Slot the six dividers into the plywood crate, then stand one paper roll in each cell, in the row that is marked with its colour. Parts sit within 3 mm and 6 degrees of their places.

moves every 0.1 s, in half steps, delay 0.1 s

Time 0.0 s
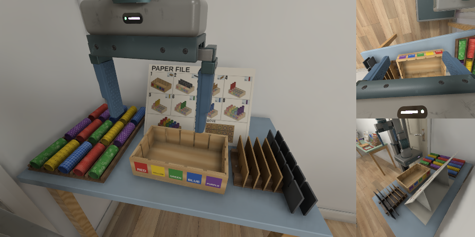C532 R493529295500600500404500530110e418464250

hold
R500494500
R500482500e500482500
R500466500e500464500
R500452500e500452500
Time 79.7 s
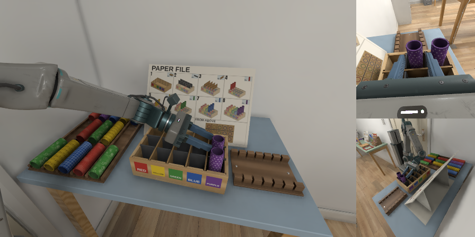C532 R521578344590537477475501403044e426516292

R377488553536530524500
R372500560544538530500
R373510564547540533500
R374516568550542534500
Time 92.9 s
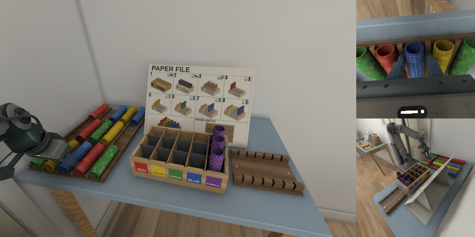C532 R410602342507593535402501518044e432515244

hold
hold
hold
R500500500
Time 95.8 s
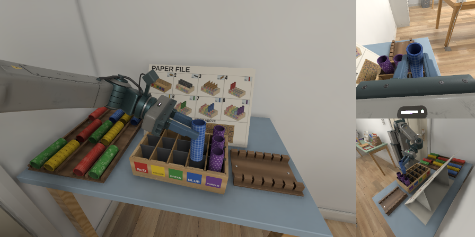C532 R514561332591535477475500403029e427512269

hold
R500506500
R500516500
R501530502
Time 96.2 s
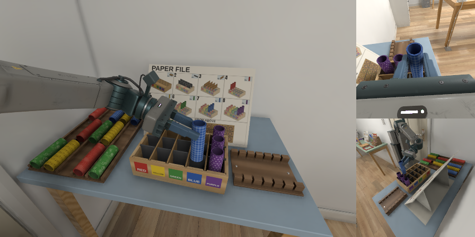C532 R514562331591535477475500403029e427512269

R501542502499498498500
R500554500
R502560499
R500558500
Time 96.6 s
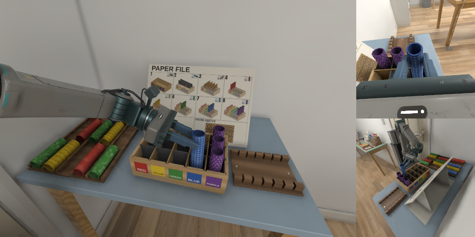C532 R514572332591534478476500403029e426513274

R500552500
R499540498
R500528500
R500516500
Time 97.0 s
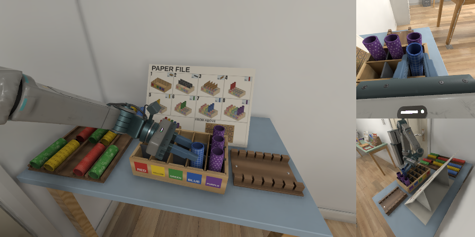C532 R514581332591534478476500403029e426513280

R500508500
hold
hold
R500500500500500500515
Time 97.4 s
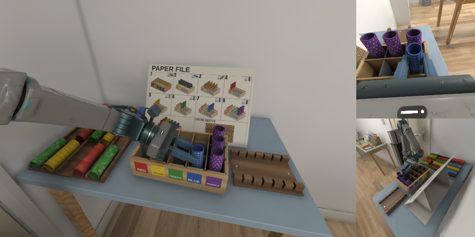C532 R514582332591535478476500403029e426513280

hold
hold
hold
R498500501
R490494503
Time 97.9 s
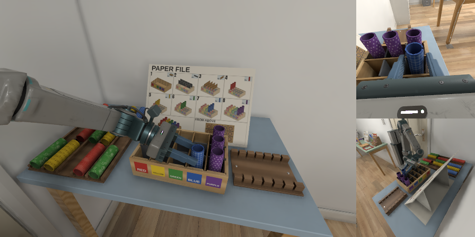C532 R514582332591535478476500403044e426513280

R477488507
R452476515
R430470526503502503500
R411474547513512510500
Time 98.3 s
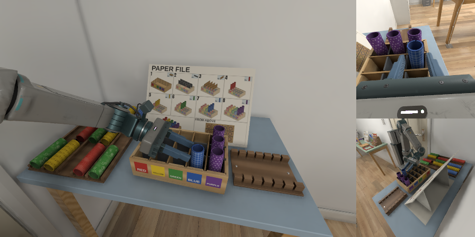C532 R506578335591535478476501403044e425513277

R407486564527524519500
R411500574542536527500e475508553
R419510575551544535500
R426516577557546538500
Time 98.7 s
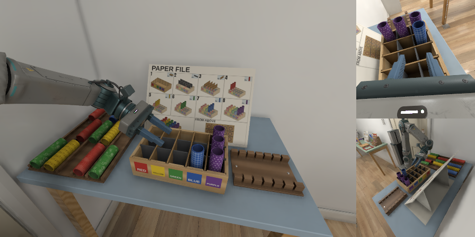C532 R488577348577556472454519413044e421514285

R432520577557546538500
R434522580557546538500
R437524586557548538500
R439526589557548538500
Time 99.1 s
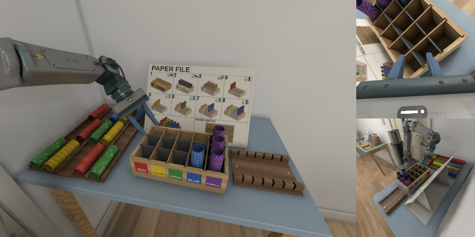C532 R474581365551584479424532444044e420516294

R441526590558546537500
R442526592559546539500
R443524593559546539500
R446522594557548538500
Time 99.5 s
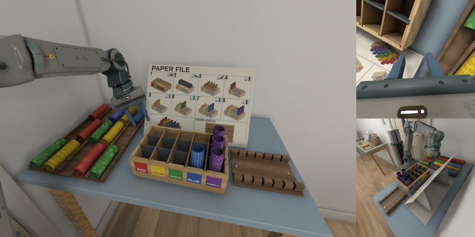C532 R462586383524597504404524484044e420518299

R446520594555546537500
R452520588547538531500
R458518580536528524500
R470514560523516515500
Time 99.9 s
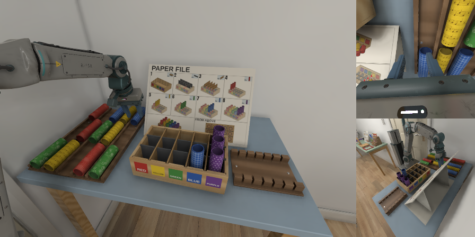C532 R452590401508595530401504514044e420519301

R480510538511508507500
R492504518
hold
hold
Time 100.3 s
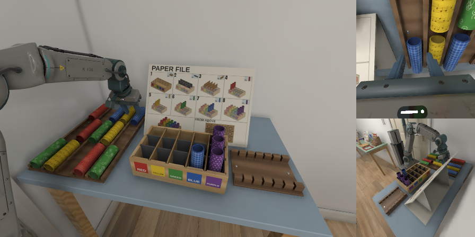C532 R449591406507594535402500518044e420520304

hold
hold
R501506502
R501512504
R502524509
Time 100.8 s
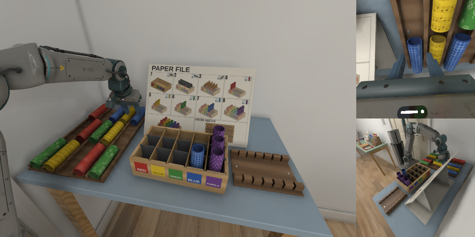C532 R450593407507594535402500518044e420520304

R503534513
R505540515e492512525
R502538514
R501528510
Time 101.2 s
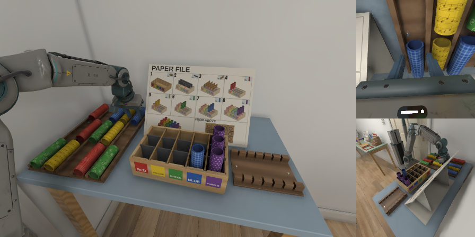C532 R450600409507594535402500518044e419522309

R502518506
R501508502
hold
hold
R498502501500500500480
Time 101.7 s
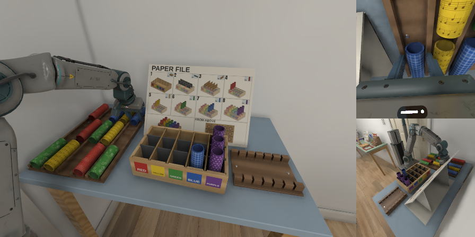C532 R450602410507594535402500518044e419523310

hold
hold
hold
R500494500
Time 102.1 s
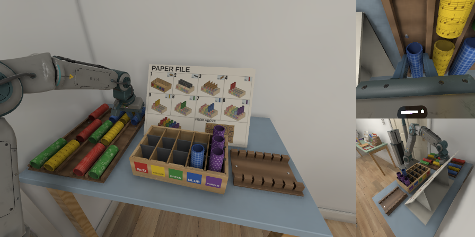C532 R450602410507593535402500518029e419523310

R500482500
R502458499499498498492
R502432496493494495500
R506406492481484487500
